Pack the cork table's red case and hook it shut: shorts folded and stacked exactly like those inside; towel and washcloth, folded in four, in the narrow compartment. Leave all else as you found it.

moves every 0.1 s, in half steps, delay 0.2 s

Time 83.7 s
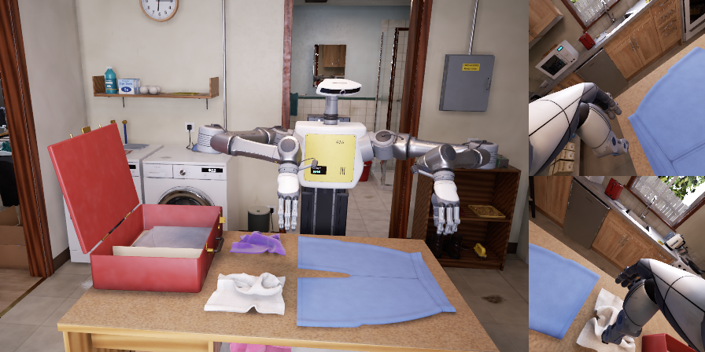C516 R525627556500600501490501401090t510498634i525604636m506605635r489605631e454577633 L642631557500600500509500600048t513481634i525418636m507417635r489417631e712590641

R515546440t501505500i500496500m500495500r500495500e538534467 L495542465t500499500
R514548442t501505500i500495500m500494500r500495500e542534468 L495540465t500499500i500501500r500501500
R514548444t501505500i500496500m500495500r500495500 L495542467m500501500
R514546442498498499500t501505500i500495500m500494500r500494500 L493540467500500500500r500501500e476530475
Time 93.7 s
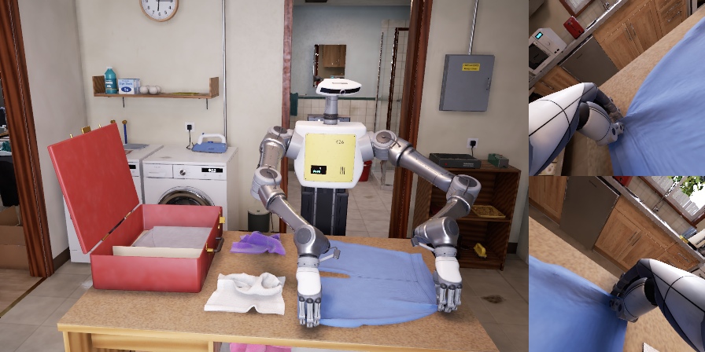C516 R537682508500600499491499400000t518547631i524562634m507563634r489561631e503611614 L638681528500600500510500600000t518452631i525436635m507437634r489439632e692620626

Rt504531483i499478490m500490496 Lt504469483
R495508503t504531482 L499506502t504469483i495522491m500512495r500502500
Rt504531483r499499500 Lt504469482
Rt504531483i492481492m499489495r499498500 Lt504469482i496523490
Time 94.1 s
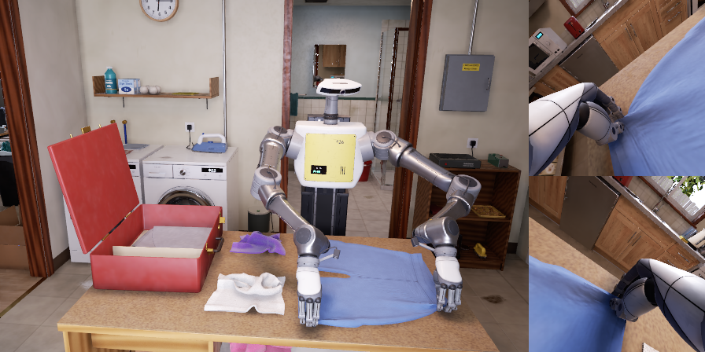C516 R537682508500600499490499400000t518548631i530560634m507562634r489559631e503611614 L638681528500600500510500600000t518452631i525436635m506437635r489440632e692620626

Rt504531483i490483493r500498500 Lt504468482i499524490m499511495
Rt504531482r500498500 Lt504468482
Rt504532482i490481492m500488495 Lt504469482
Rt504532482i492479490r500499500 Lt504468482i503524489r500501500
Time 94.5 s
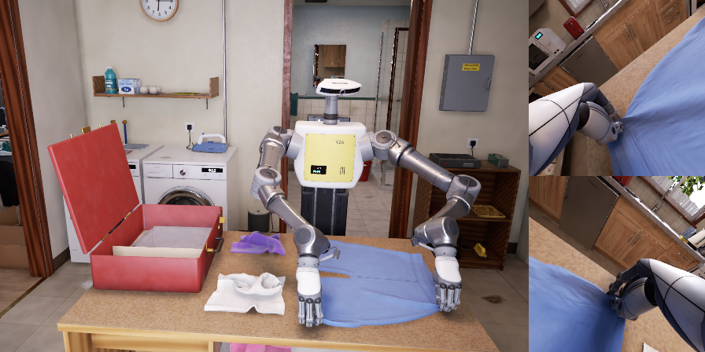C516 R537682508500600499491499400000t519549631i530559634m506561634r489558631e503611614 L638681528500600500510500600000t518452631i518436635m506440634r489441632e692620626

Rt504532481r500499500 Lt504468482
Rt504533481i490480491m499487494r500498500 Lt504469482i499525489
Rt504532481 Lt504470482i491520491m500513494r500501500
Rt504532481i492478490 Lt503470482
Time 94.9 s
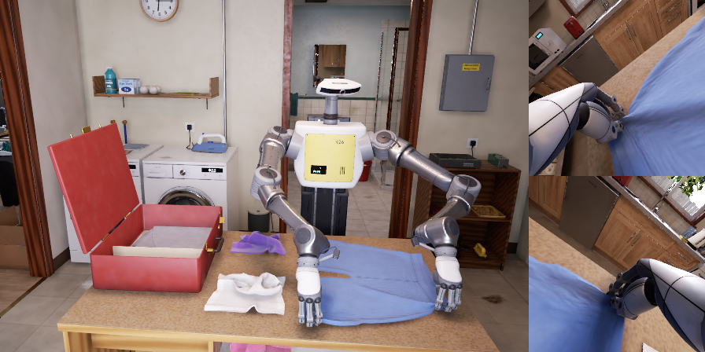C516 R537682508500600499491499400000t519550631i530559635m507561635r488556632e503611614 L638681528500600500510500600000t519449631i531440634m506438635r489442632e692620626

Rt504533481i495475488 Lt503470482i491520491r500501500
Rt504533481 Lt503470482
Rt504533481 Lt503470482
Rt504533481 Lt503470482i494523489
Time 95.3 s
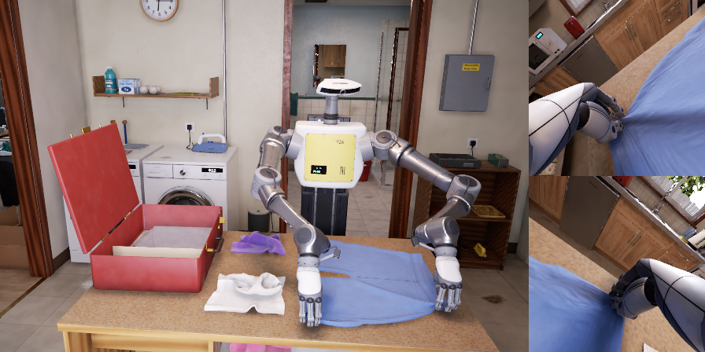C516 R538682508501600499491499400000t519550632i526562636m507561635r488555631e503611614 L638681528500600500510500600000t519449630i528438635m506438635r489443632e692620626

R497508503t504533481 L502508501t503470482
R496500505t504533481 L501502502t503470483
R496492507t504533480 L503496503t503470482i499527488
R497482510502500501500t504533480i494474487m499486493r500499500 L505490505t503470482
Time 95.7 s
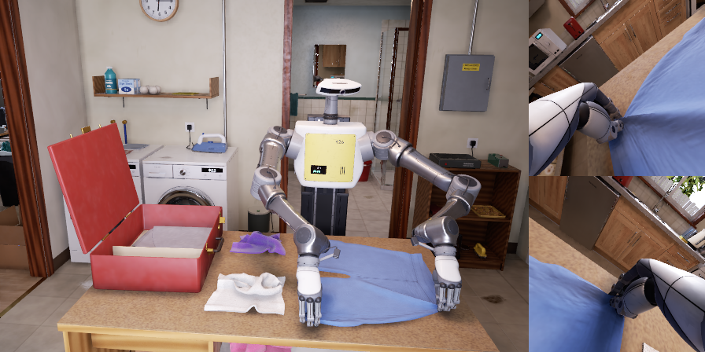C516 R537681508501600499491499400000t519550632i526562636m507561635r488555631e503611614 L637681528500600500510500599000t519449630i521434636m506439635r489443632e692620626

R497474512t504533480 L504482507t503470482
R498470514t504533480 L502478509t503471483
R498472514t504533480 L500478508t503470482r500501500
R500468521502500501500t504533480 L499478512t503470482
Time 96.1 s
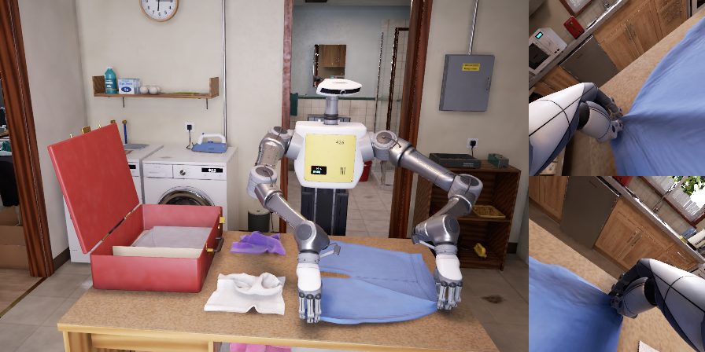C516 R537678510500600500491500400000t519550632i526562636m508561635r488554631e498608614 L638679529500600500510500600000t519448630i527436636m506439635r489443632e694618627

R501462527t504533480 L500478515t503471482
R501458534t504533480 L502476517t503471482
R501458535t504533480 L501476519t503470482
R501458535t504533480e469476506 L501476519t503470482
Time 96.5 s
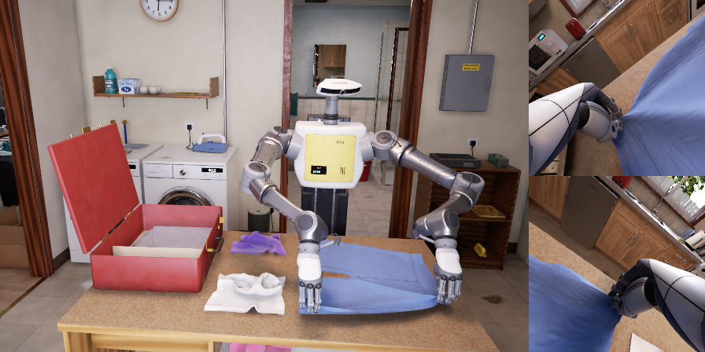C516 R538672513500600500491500400000t519550632i526562636m508561635r488554631e494605614 L639675531501600500510500600000t519448630i527436636m506439635r489444632e695617628

R501458534t504533480e474474505 L501476519t503470482
R503458534t504533480e476472506 L499476518t503470482
R502462532t504533480 L500478516t503471482
R500474521t504533480 L499484510t503471482
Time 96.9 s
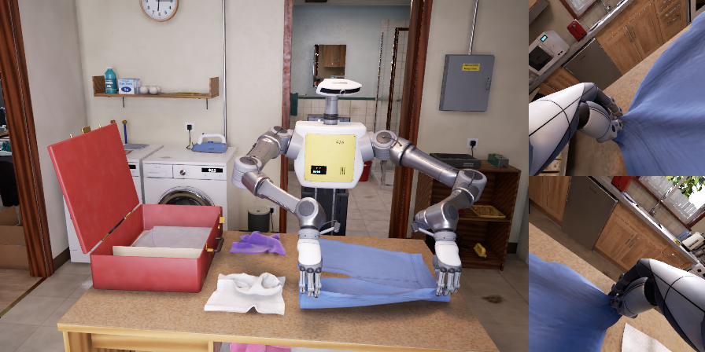C516 R538664520500600500491500400000t519550632i526562636m508561635r488554631e486600616 L639670535501600500509500600000t519448630i527436636m506439635r489444632e698614629

Rt504533480 Lt503470482
Rt504533480 Lt503470482
Rt504533480 L499500502t503471482
Rt504533480 Lt503471482
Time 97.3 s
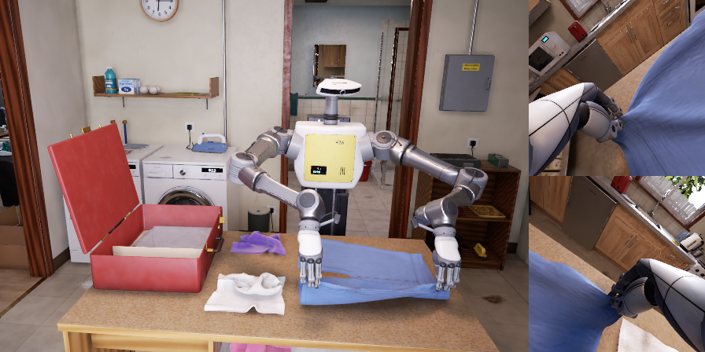C516 R539660523500600501491501400000t519550632i526562636m508561635r488554631e482597616 L639668536501600500509500600000t519448630i527436636m506439635r489444632e699613630

Rt504533480 Lt503471482
Rt504533480 Lt503470482
Rt504533480 Lt503470482
Rt504533480 Lt503471482
Rt504533480 Lt503471482
Rt504533480 Lt503471482
Rt504533480 Lt503471482
Rt504533480 Lt503471482
Rt504533480 Lt503471482
R500484516t504533480 L498492506t503471482
R501468534t504533480 L499484510t503471482
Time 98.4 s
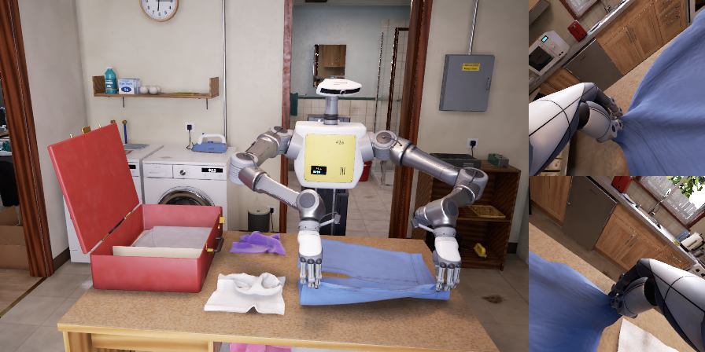C516 R539660523500600501491501400000t519550632i526562636m508561635r488554631e482597616 L639668536501600500510500600000t519448630i527436636m506439635r489444632e699613630

R500454544t504533480 L500478515t503471482
R502452546t504533480 L500476516t503471482
R502452544500500500500t504533480 L500478515t503471482
R502452544t504533480 L499478512t503471482
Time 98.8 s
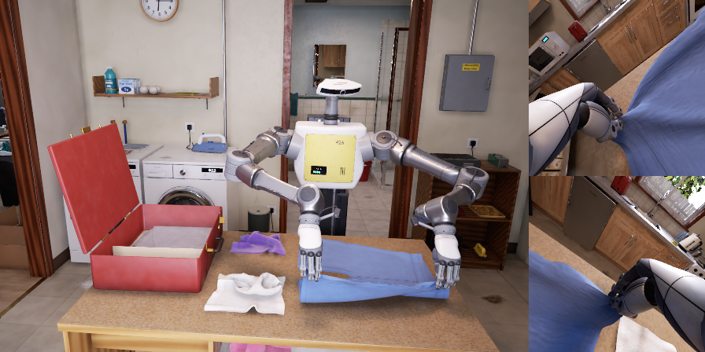C516 R539655528500600500491500400000t519550632i526562636m508561635r488554631e478594618 L639666537501600500510500600000t519448630i527436636m506439635r489444632e700612631

R502454544t504533480e481470509 L498478514502500501500t503471482e499496498
R502454546t504533480 L500478515t503471482e506482502
R502452546t504533480 L500478515t503471482
R502452546t504533480 L500478515t503471482
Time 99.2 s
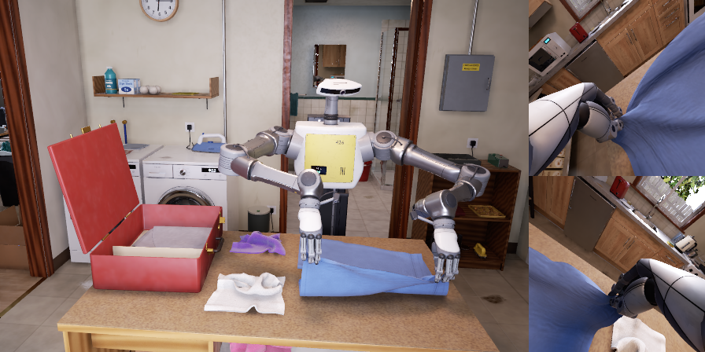C516 R540644538500600500491500400000t519550632i526562636m508561635r488554631e471587621 L639662540500600501510499600000t519448630i527436636m506439635r489444632e703609632

R502454546t504533480 L498478514t503471482
R502454546t504533480 L500478515t503471482
R502452544t504533480 L500476515t503470482
R502452544t504533480 L500478515t503471482
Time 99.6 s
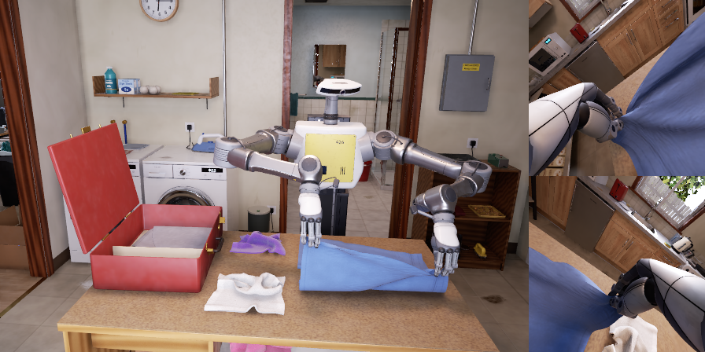C516 R540636546500600500490500400000t519550632i526562636m508561635r488554631e468583623 L639658542500600501510499600000t519448630i527436636m506439635r489444632e704606633

R501466534t504533480 L499484512t503471482
Rt504533480 Lt503471482
R499496504t504533480 Lt503470482
R498498499500500500500t504533480 Lt503470482
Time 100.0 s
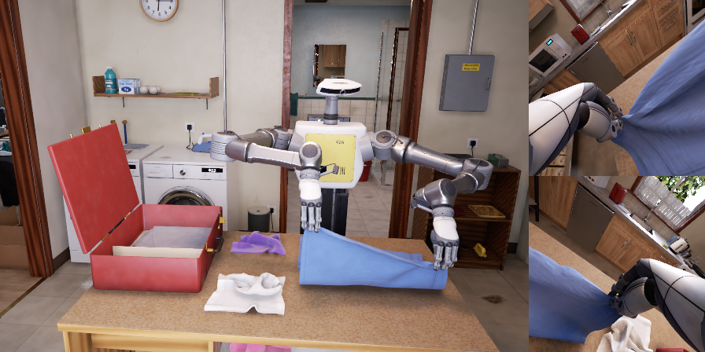C516 R541627555500600500491500400000t519550632i526562636m508561635r488554631e465578625 L640654545500600501510499600000t519448630i527436636m506439635r489444632e705604634

Rt504533480 Lt503471482
Rt504533480 Lt503471482
Rt504533480 Lt503471482 B497500500
Rt504533480 Lt503471482 B487500500
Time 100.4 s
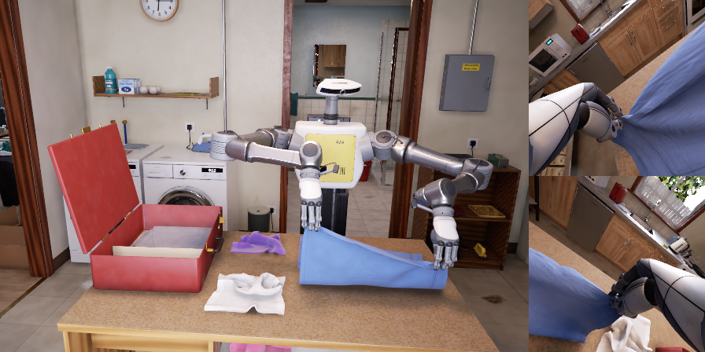C516 R541627554500600500490500400000t519550632i526562636m508561635r488554631e465578625 L640655545500600501510499600000t519448630i527436636m506439635r489444632e705604634

Rt504533480 Lt503471482 B473500500
Rt504533480 L500492508t503471482 B459500500
Rt504533480 L499490512498500501500t503471482 B448500501
Rt504533480 Lt503471482 B440500501
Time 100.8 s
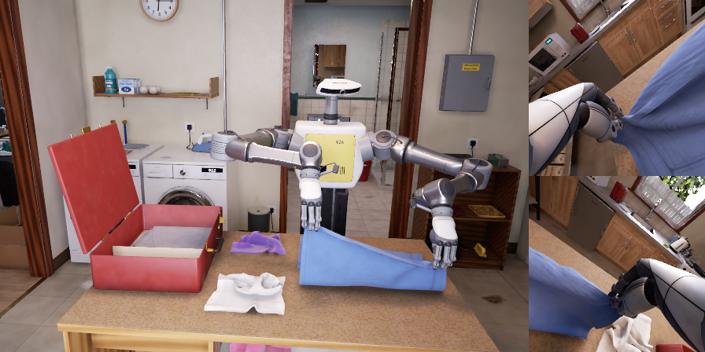C516 R542628560500600501491501400000t519550632i526562636m508561635r488554631e466578635 L640655551500600501510499600000t519448630i527436636m506439635r489444632e707604644

Rt504533480 L499498502t503471482 B435500501
Rt504533480 Lt503471482 B435500500
Rt504533480 Lt503471482 B438500500
Rt504533480 Lt503471482 B445500500
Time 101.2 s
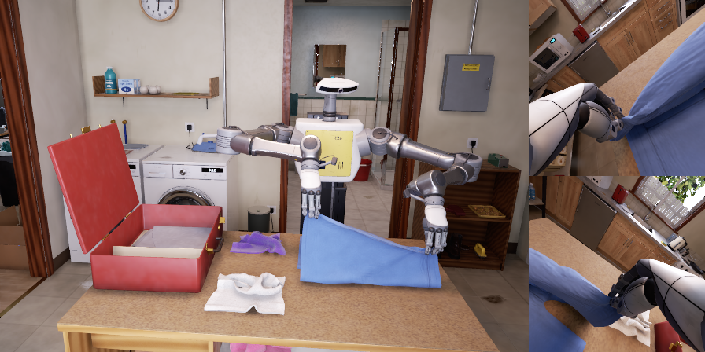C516 R545627586500600500491500400000t519550632i526562636m508561635r488554631e468578660 L643654577500600501509500600000t519448630i527436636m506439635r489444632e709604670

Rt504533480 Lt503471482 B455500501
Rt504533480 Lt503471482 B467500501
Rt504533480 Lt503471482 B482500500
Rt504533480 Lt503471482
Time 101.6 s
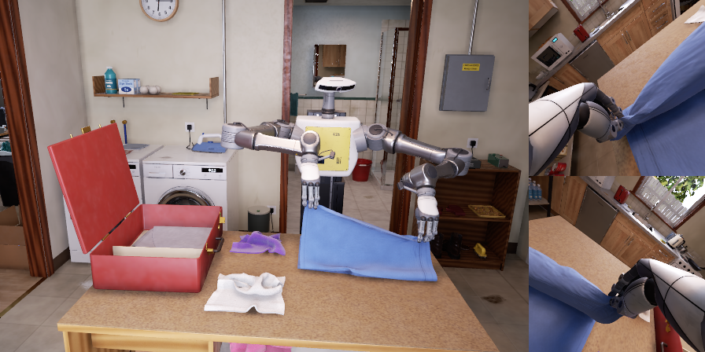C516 R547627608500600500491500400000t519550632i526562636m508561635r488554631e471578679 L645654599500600500509500600000t519448630i527436636m506439635r489444632e711604689

Rt504533480 Lt503471482
Rt504533480 Lt503471482
Rt504533480 Lt503471482
Rt504533480 Lt503471482
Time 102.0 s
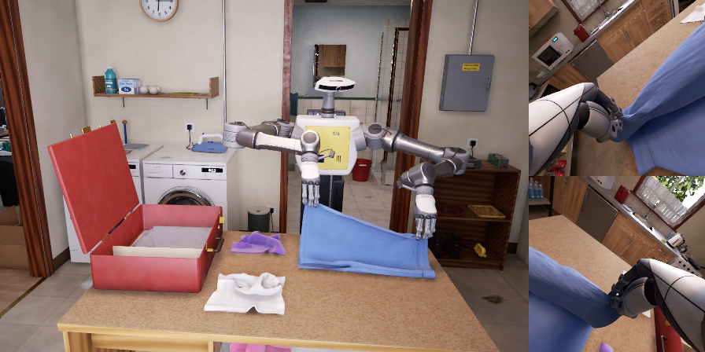C516 R547628609500600500491500400000t519550632i526562636m508561635r488554631e471578680 L645655600500600501509499600000t519448630i527436636m506439635r489444632e711604690

Rt504533480 Lt503471482
Rt504533480 Lt503471482
Rt504533480 Lt503471482
Rt504533480 Lt503471482
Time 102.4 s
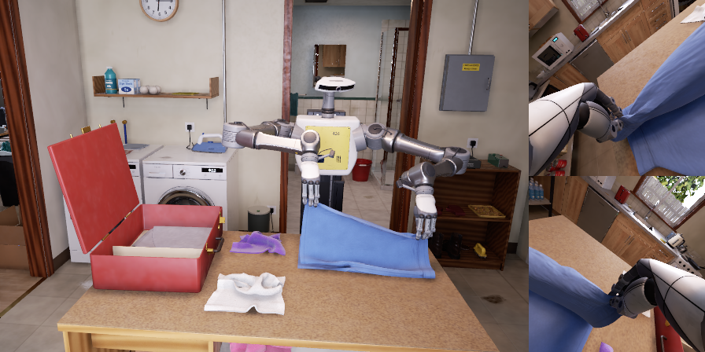C516 R547627610500600500491500400000t519550632i526562636m508561635r488554631e470578680 L645654601500600500509500600000t519448630i527436636m506439635r489444632e711604690

Rt504533480 Lt503471482
Rt504533480 Lt503471482
Rt504533480 Lt503471482
Rt504533480 Lt503471482
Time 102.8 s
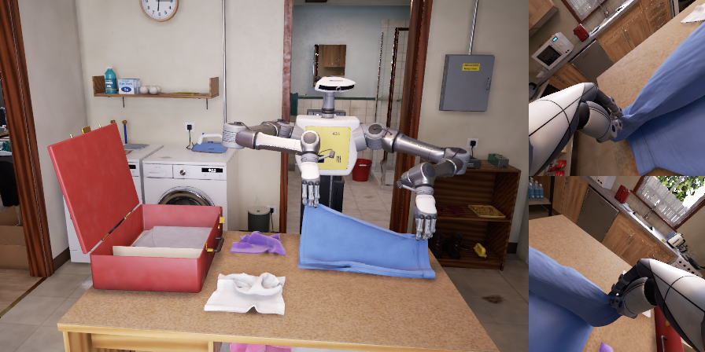C516 R547627610500600500491500400000t519550632i526562636m508561635r488554631e470578680 L645655601500600501509499600000t519448630i527436636m506439635r489444632e711604690

Rt504533480 Lt503471482
Rt504533480 Lt503471482
Rt504533480 Lt503471482
Rt504533480 Lt503471482
Rt504533480 Lt503471482
Rt504533480 Lt503471482
R499506510496500501500t504533480 L499500504496500499500t503471482
R499520525489500501500t504533480 L500506508489500501500t503471482
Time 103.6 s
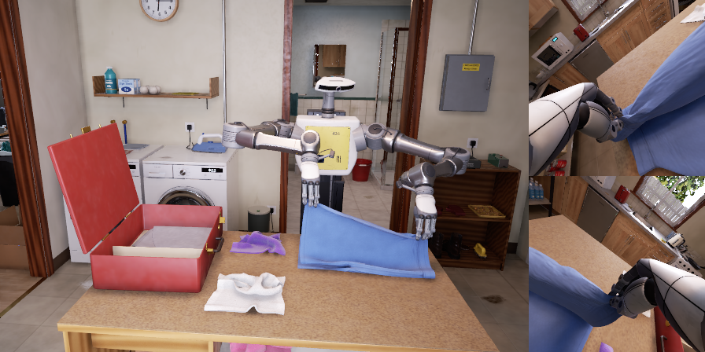C516 R547627610500600500491500400000t519550632i526562636m508561635r488554631e470578680 L645655601500600501509499600000t519448630i527436636m506439635r489444632e711604690

R501534540485500500500t504533480 L500510515485500502500t503471482
R502538546483500502500t504533480 L500512516483500502500t503471482
R502538546483500502500t504533480 L498512514483500502500t503471482
R502540544483500502500t504533480 L501514513483500502500t503471482
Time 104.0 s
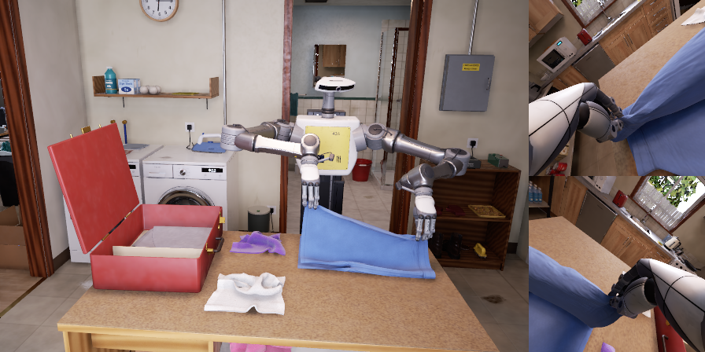C516 R547632614499600493491492401000t519550632i526562636m508561635r488554631e467583682 L645656602499600493509507599000t519448630i527436636m506439635r489444632e713607694

R502542544483500502500t504533480 L500514515481500501500t503471482
R504540545483500502500t504533480e497540503 L500514515481500501500t503471482
R502540544483500502500t504533480e496540505 L498512514483500502500t503471482
R502540544483500502500t504533480e498546506 L498512514483500502500t503471482
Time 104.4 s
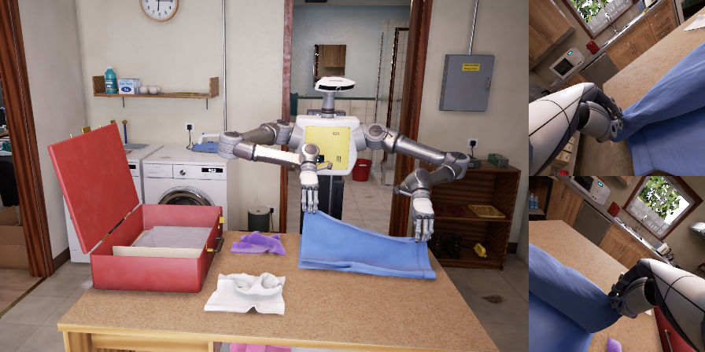C516 R548640623498598480491480403000t519550632i526562636m508561635r488554631e465592684 L646659604498598480509520598000t519448630i527436636m506438635r489444632e716613699

R502540544483500502500t504533480e503548505 L498512514481500501500t503471482
R502540544483500502500t504533480 L500516515482500503500t503471482m500514493
R503540542483500502500t504533480 L500514515482500503500t503471482
R503540542485500502500t504533480 L501514513483500502500t503471482
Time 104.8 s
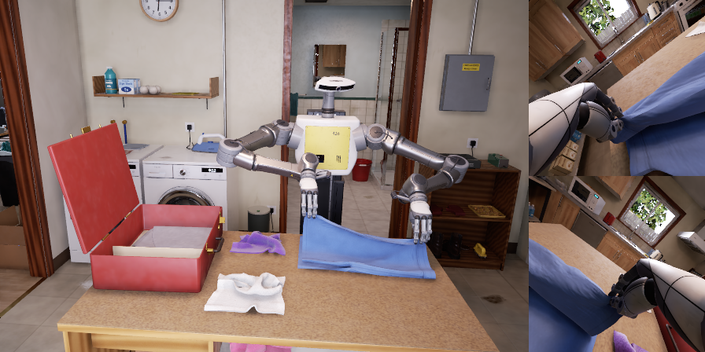C516 R549649631497595468491468406000t519550632i526562636m508561635r488554631e465601685 L645662606497595468509532594000t519448630i527436636m506438635r489444632e717620705

R502532536487500501500t504533480 L499512512485500500500t503471482
R500518521t504533480 Lt503471482
R500504508498500501500t504533480 Lt503471482
Rt504533480 L499496502498500499500t503471482
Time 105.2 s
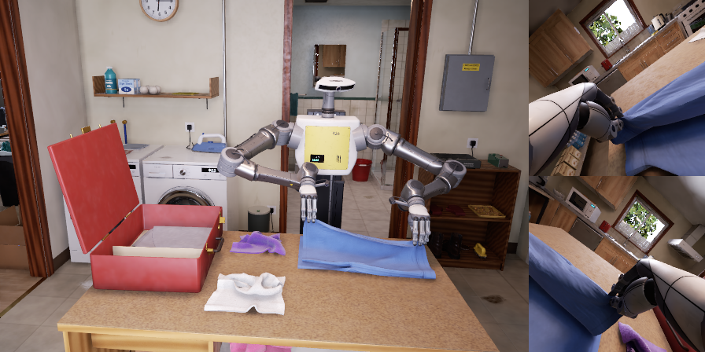C516 R549656638496591458491458410000t519550632i526562636m508561635r488554631e466610686 L646665608496591459509542591000t519448630i527436636m507439635r489444632e717626710

Rt504533480 L499498502t503471482
Rt504533480 Lt503471482
Rt504533480 Lt503471482
Rt504533480 Lt503471482
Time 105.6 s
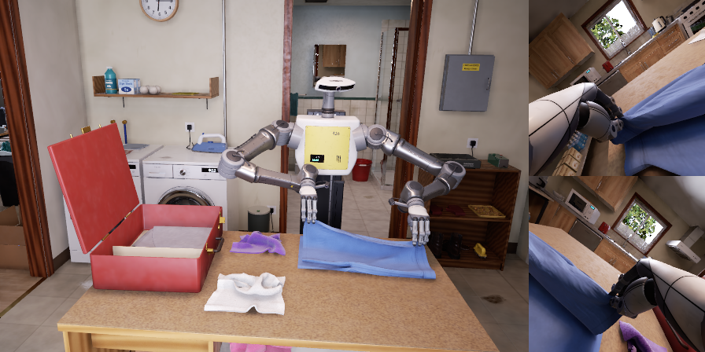C516 R550656638496591458492458410000t519550632i526562636m508561635r488554631e466610686 L646665607496591458509542590000t519448630i527436636m507439635r489444632e717626710

Rt504533480 Lt503471482
Rt504533480 Lt503471482
Rt504533480 Lt503471482
Rt504533480 Lt503471482
Rt504533480 Lt503471482
Rt504533480 Lt503471482
R498502506498500499500t504533480 L499498504t503471482
R500518516492500500500t504533480e504514501 L500508506493500502500t503471482
R501532527485500500500t504533480 L501516511487500503500t503471482
R501540534483500502500t504533480 L502522515483500502500t503471482e496540530
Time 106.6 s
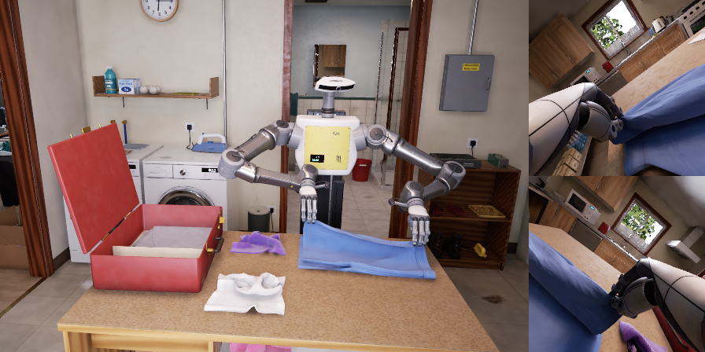C516 R549657639496590456492456411000t519550632i526562636m508561635r488554631e466611686 L646665608496590456508544589000t519448630i527436636m507438635r489444632e717627711

R502540536483500502500t504533480 L502522515483500502500t503471482
R502542536483500502500t504533480 L500524515483500502500t503471482
R501542534483500502500t504533480 L500524515483500502500t503471482
R499540533485502502500t504533480e516544511 L501524513483500502500t503471482
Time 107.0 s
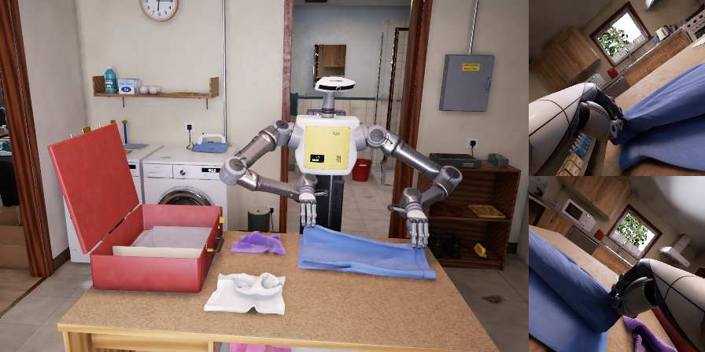C516 R550665645495584446492445417000t519550632i526562636m508561635r488554631e468621688 L646670610495584446508554584000t519448630i527436636m507438635r489444632e716636718

R501540534485502502500t504533480 L500524515483500502500t503471482
R503540534483500502500t504533480e513556522 L501522513483500502500t503471482
R502538532485500500500t504533480e505562533 L503522513483500502500t503471482
R499522520492500500500t504533480e501540525 L500512508t503471482
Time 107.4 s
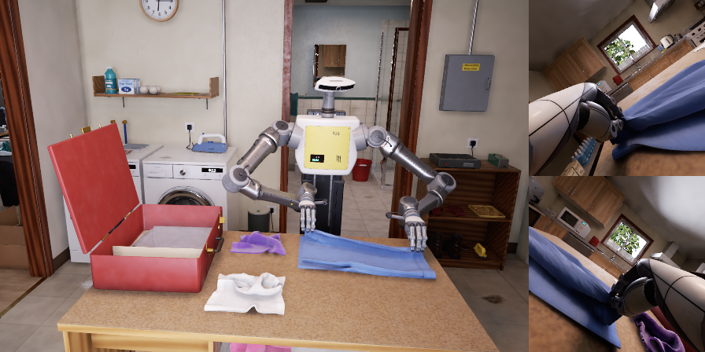C516 R551673651494577436492436424000t519550632i526562636m508561635r488554631e472632691 L647675612494577437507563577000t519448630i527436636m507438635r489444632e713645726

Rt504533480 L498504506t503471482
R498500501t504533480 Lt503470482
Rt504533480 Lt503470482
Rt504533480 Lt503471482
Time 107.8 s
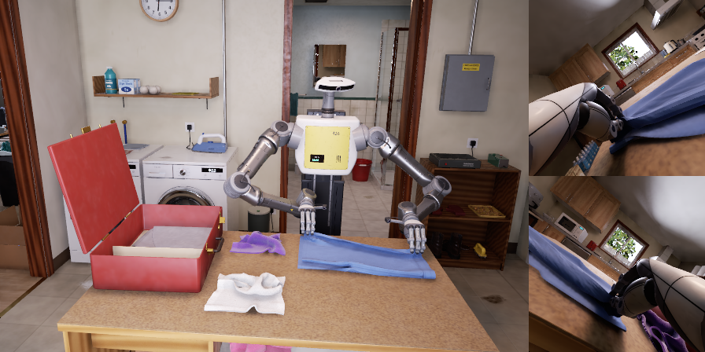C516 R551676654494574434492433426000t519550632i526562636m508561635r488554631e472637695 L647676613494574433507567574000t519448630i527436636m507438635r489444632e712649729

Rt504533480 Lt503471482
Rt504533480 Lt503471482
Rt504533480 Lt503471482
Rt504533480 Lt503471482
Rt503529483i495477489m498488494r500502500 Lt503475485i494523490m498512494r500499500
Rt500511494i497489495m499497497r500509500 Lt499492495i496511495m499503497r500493500
Rt497488501i499504498m499507499r500512500 Lt497514502i499499498m500493499r500488500
Rt497480502i500508499m500511500r500514500 Lt496522504i501494499m501489500r500491499
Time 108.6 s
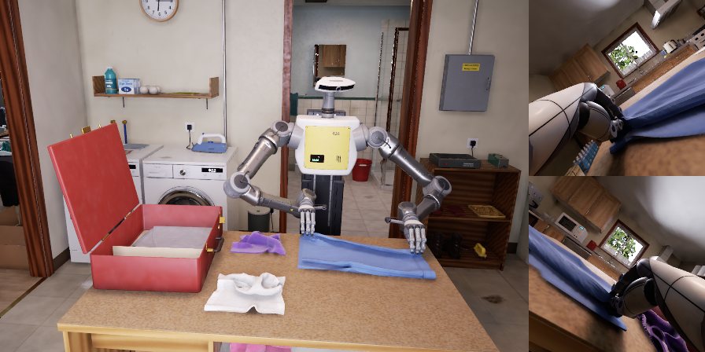C516 R551676654494575434492433426000t519550632i524563636m506561635r488555631e472637695 L647676613493574434507567574000t519448630i524434636m506439635r489443632e712649729

Rt496480502i500510500m500510501r500510500 Lt496524504i500492500m500490501r500490500
Lt498513502i500494501m500495501r500494500
Rt499497500i500502500m500501500 Lt499503500i500499500m500499500
R499498502t500501500
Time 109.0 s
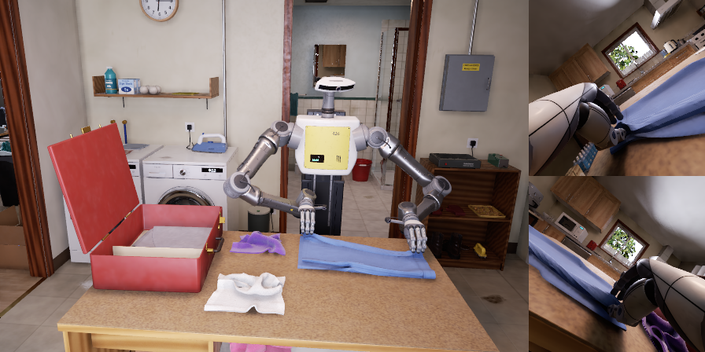C516 R551677654494575434492433426025t515530634i525571635m506572635r488571631e472637695 L647676613494574433507567574025t515470634i524428635m506428635r489430631e712649729

Ri500499500 Lt500501501m500501500
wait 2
Lt500502500
hold
Lt500503500
hold
R500498508t500499500i500501500m500501500r500502500 L498498506t499504501i500499501m500499500r500499500
R500496516e499514512 L500496515t499504501i500499500
R502494523t500498500i500502500m500502500r500503500e497522518 L502494523t499506501i500498500m500497500r500497500
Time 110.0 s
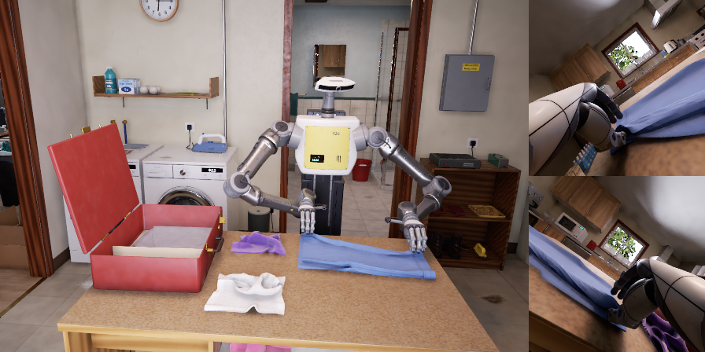C516 R551676654494575434492433426026t515529634i525572635m506572635r488572631e472637695 L647676613494574434507567574025t515470634i524428635m506428635r489428631e712649729

R501492525e499524520 L501492525t499505500m500498500r500498500
R501494525498500501500t500498500i500503500m500502500r500502500e499522518 L499492525t499505500i500498500m500497500r500498500
R501494525e499522518 L500494523t500502499i500498500r500498500
R500490521502500501500t499496500i500504500m500504500r500503500e496522522 L500488521502500499500i500497500m500497500r500497500
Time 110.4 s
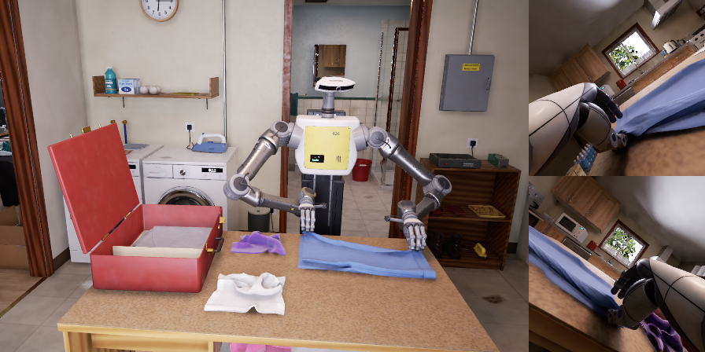C516 R551675658494575434492433426030t515527634i525574635m506574635r488575631e471642699 L647675617494574433507567574034t514476635i524426635m507426635r489425631e713648732

R500478515506500500500r500503500e490518522 L502476517506500500500i500497500m500497500r500497500
R497468510511500499500t499497500i500503500m500503500r500503500e487516523 L500466515509500498500t500501500i500496500m500497500r500497500
R498464508511500499500t499497500i500503500m500503500r500504500e489516524 L499464512511500499500t500503500i500496500m500496500r500496500
R498464508511500499500t499497500i500503500m500503500e491520525 L499464512511500499500
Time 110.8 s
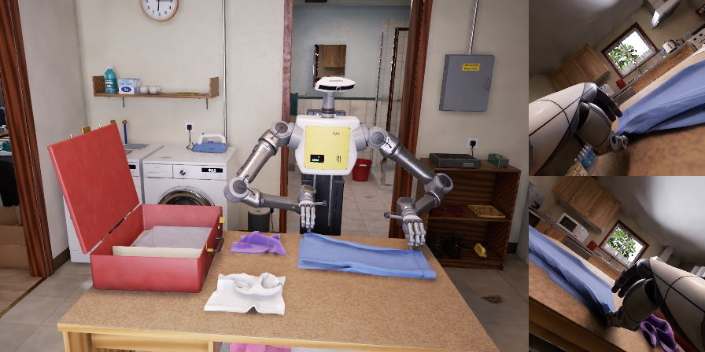C516 R552672662493576436493435424038t514524634i525578635m506578635r488578631e470646703 L647672621494576436507565576038t514477634i525423635m507422635r489422631e717644732

R498466508511500499500t499495500i500504500m500504500r500504500e498520522 L499464512511500499500t499504500i500496500m500496500r500496500
R495460496513500497500m500503500e497516518 L498458506515500498500
R488450476519500497500e494494498 L498448493521500498500
R483442462526500497500e490470476 L498440483528500497500
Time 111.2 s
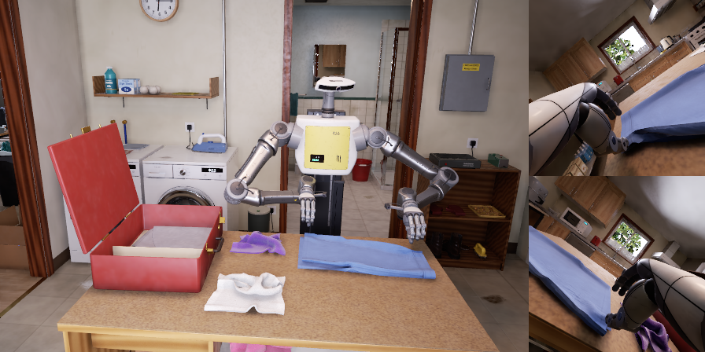C516 R551666663494582443492442419047t513519634i525582635m506582635r488583631e469650708 L648666623494581442508559581047t513481634i525418635m507417635r489417631e721634728

R483438458528500497500e492454462 L497438481530500496500
R482438460526500497500e492450462 L497436482528500495500
R482438460526500497500e492448462 L498436483528500497500
R482438460526500497500e496446463 L498438483528500497500
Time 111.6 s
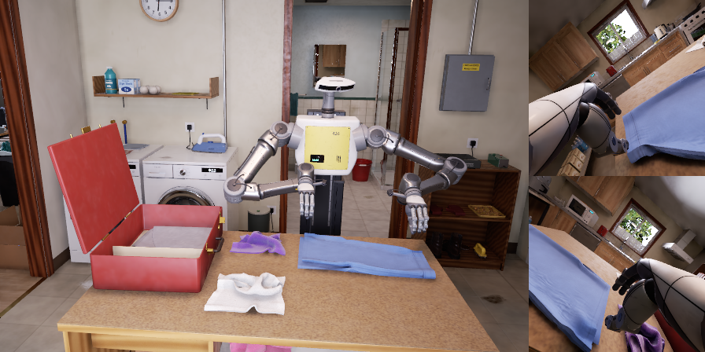C516 R549656657496590457491456410049t513518634i525583635m506583635r488584631e468644704 L648656620496590456508544589049t513482634i525417635m507417635r489416631e723621719

R482438460528500497500e498446464 L497438482530500498500
R482440460528500497500e499446466 L497438482530500496500
R482442460528500497500e499440466 L497438481528500495500
R484442460528500497500e489416466 L497440482528500497500
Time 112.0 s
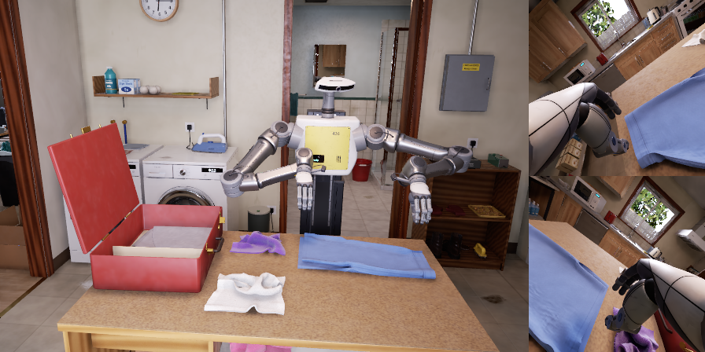C516 R545643648498597478491477403049t513518634i525583635m506583635r488584631e467631694 L647643617498597477509523597049t513482634i525416635m507416635r489416631e722602706

R484440460528500497500e478392467 L497440482528500497500
R486450469521500498500e479406478 L497452487523500498500
R492474485e490452491 L497472495
R496492499
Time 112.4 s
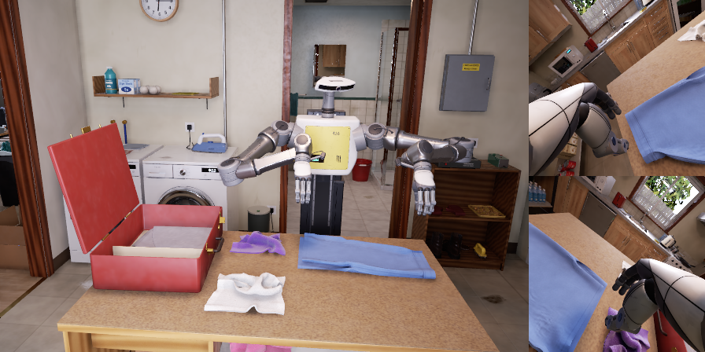C516 R542631640499600497490497400049t513518634i525583635m506583635r488584631e464612688 L647631613500600497510503599049t513482634i525416635m507416635r489416631e718592697

hold
hold
R499496502 L498496501
R499482502e500484500 L498482501e497482495
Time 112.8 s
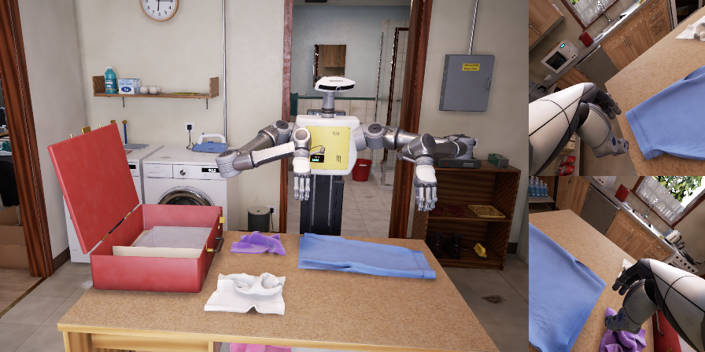C516 R542629639500600500491500400049t513518634i525583635m506583635r488584631e464611688 L647630613500600500510500600049t513482634i525416635m507416635r489416631e717591697

R499464502e500464500 L498462501e497464497
R499448504e500452500 L499446504e497452497
R499446504e500452500 L499446504e497454495
R498452501e500454500 L499452502e497456495
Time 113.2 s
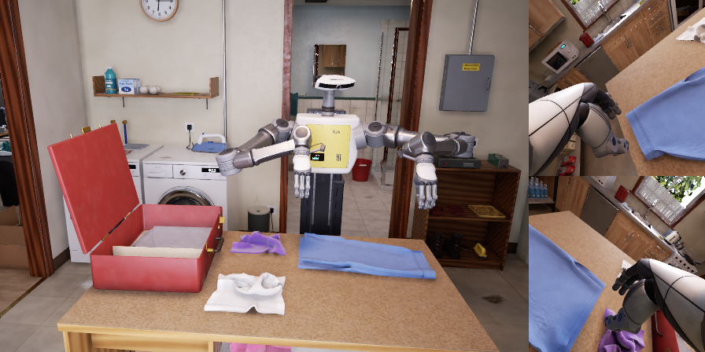C516 R542625638500600500491500400049t513518634i525583635m506583635r488584631e464604688 L647625613500600500510500600049t513482634i525416635m507416635r489416631e717585697

R498464501e499464502 L498464501e497466495
L498480501
hold
hold
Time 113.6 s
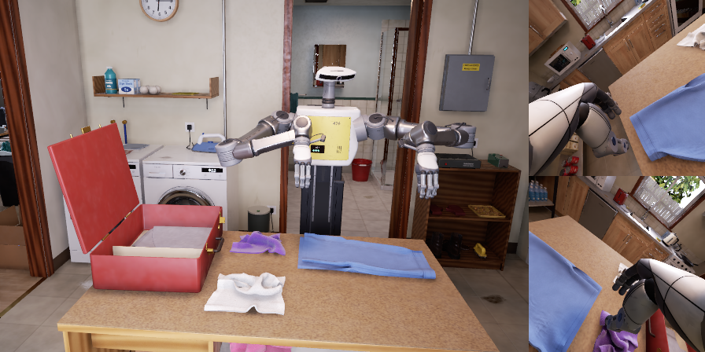C516 R542616639500600499491499400049t513518634i525583635m506583635r488584631e464597688 L647616613500600500510500600049t513482634i525416635m507416635r489416631e717577697

hold
hold
L499498504
B499503498
